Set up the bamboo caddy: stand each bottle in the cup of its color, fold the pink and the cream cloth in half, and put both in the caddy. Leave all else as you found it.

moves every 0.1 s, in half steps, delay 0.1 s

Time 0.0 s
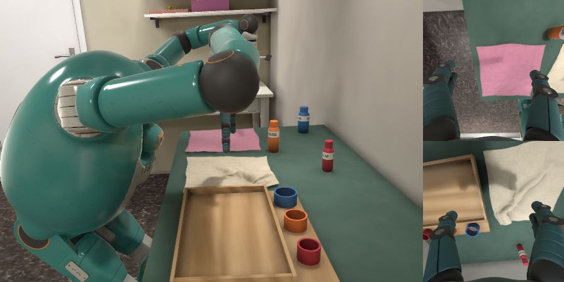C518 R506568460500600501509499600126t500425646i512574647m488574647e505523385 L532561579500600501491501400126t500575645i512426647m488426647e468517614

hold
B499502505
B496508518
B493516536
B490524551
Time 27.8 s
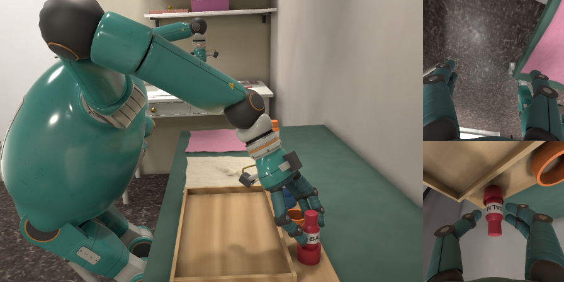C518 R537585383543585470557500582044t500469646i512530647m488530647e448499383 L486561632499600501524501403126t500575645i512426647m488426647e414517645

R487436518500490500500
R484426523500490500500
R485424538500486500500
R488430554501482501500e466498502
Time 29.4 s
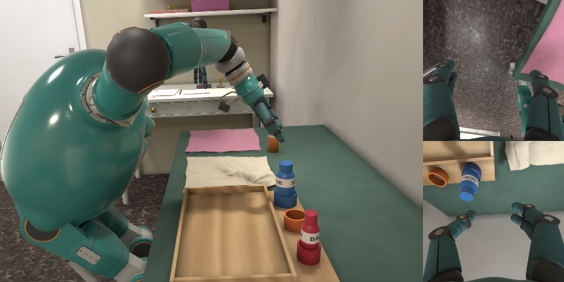C518 R535562455553585502497499600063t500459646i512539647m488539647e478517383 L486561632499600501524501403126t500575645i512426647m488426647e414517645

R506502606500476500500e622570562
R507502609500476500500e608548574
R506500606501476499500e590536579
R506500606501474499500e579534583
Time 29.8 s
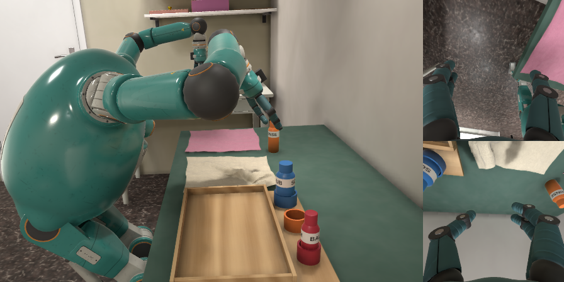C518 R536562478552585512479499598063t500459646i512539647m488539647e502530398 L486561632499600501524501403126t500575645i512426647m488426647e414517645

R506500603500474500500e568526583
R506500606500476500500e559516586
R505502605501476499500e549518585
R505504605501474499500e541516583
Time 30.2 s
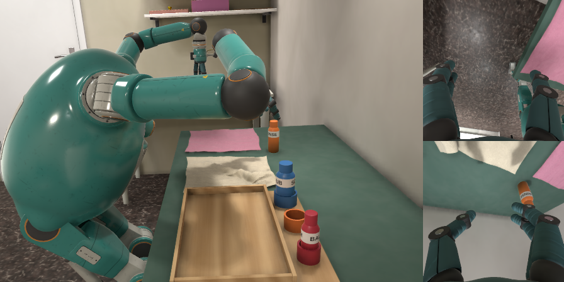C518 R537562502549584521461500592063t500459646i512539647m488539647e516534417 L486561632499600501524501403126t500575645i512426647m488426647e414517645

R506516597501476499500
R508528589501478499500
R509548565501482499500
R509562541501486499500
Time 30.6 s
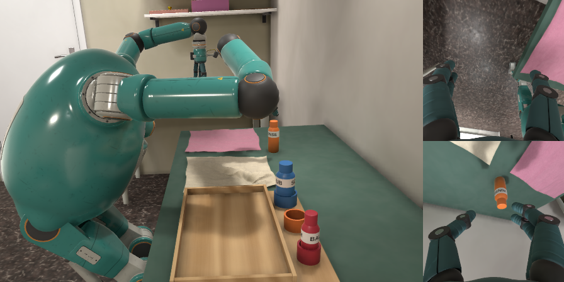C518 R539570522545584529446500584063t500459646i512539647m488539647e521540432 L486561632499600501524501403126t500575645i512426647m488426647e414517645

R507556522500490500500
R503540511500494500500
R500520506
hold
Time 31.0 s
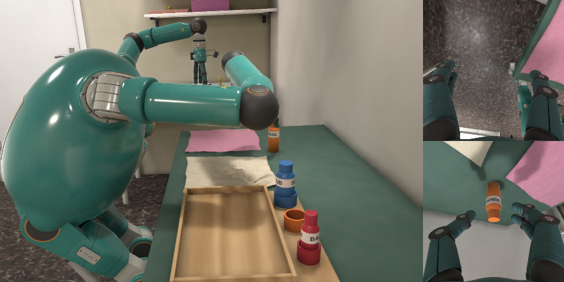C518 R540577524544584531443500582063t500459646i512539647m488539647e521545433 L486561632499600501524501403126t500575645i512426647m488426647e414517645

R500500500
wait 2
R507514504t500505500i500495500m500495500
R513530509
R518540513t500505500i500495500m500495500
